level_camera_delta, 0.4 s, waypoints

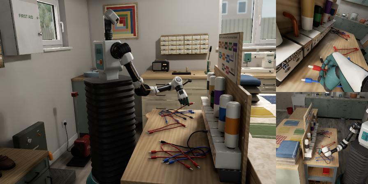R 379 521 1741, 37 93 -5, -11 -1 -99, 0, tips 18 38 106, 19 53 107, 6 45 63, -10 43 56, -22 42 51. Base. Camera 593, -1 22 98, 100 4 0

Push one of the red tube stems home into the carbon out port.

R527501503500500500500t504526480i506475479m500499500r500500500l500500500 B500500500
